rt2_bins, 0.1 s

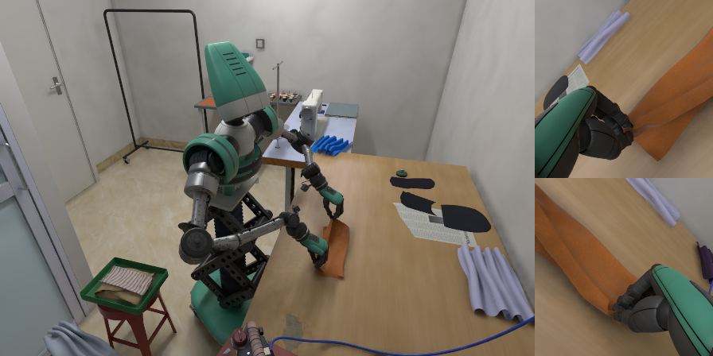R 434 -171 838, 1 1 -100, 97 24 1, 0, tips 14 42 125, 21 49 125, 3 50 125, -12 47 121, -28 49 109. L 440 73 870, 9 -2 -100, -98 16 -9, 0, tips 15 -41 123, 20 -55 126, 4 -49 124, -12 -47 122, -28 -49 109. Base. Camera 613 -1075 1731, -33 80 -51, 93 38 -1

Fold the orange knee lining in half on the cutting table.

0 128 128 128 128 128 128 254 128 128 128 128 128 128 128 128 128 128 128 128 128 128 128 128 128 128 128 128 128 255 128 128 128 128 128 128 128 128 128 128 128 128 128 128 128 128 128 128
